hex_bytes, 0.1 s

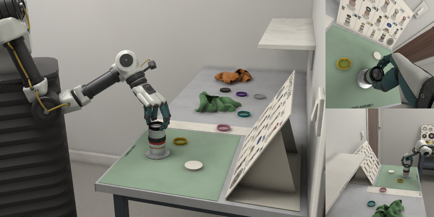R -38 490 1192, 0 100 1, 76 1 -65, 47, tips 14 15 125, 24 77 126, 6 77 126, -10 43 56, -22 42 51. Base. Camera 604, -1 34 94, 100 3 0

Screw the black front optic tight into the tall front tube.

7FD8028067FD7FCA49ABD800800800800800800800800800800800800800800800800800800
